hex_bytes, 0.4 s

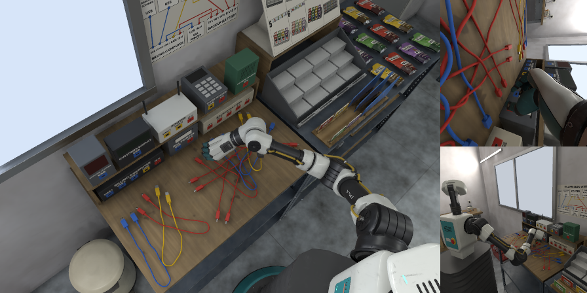R 1 1086 618, -55 71 45, -63 1 -78, 13, tips 15 27 125, 16 66 125, 6 43 75, -10 40 66, -21 39 60. Base. Camera 1967, 4 86 51, 100 -5 0

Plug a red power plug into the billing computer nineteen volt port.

8EB8058DC7EB8047EDDD5800800800800800800800800800800800800800800800800800800
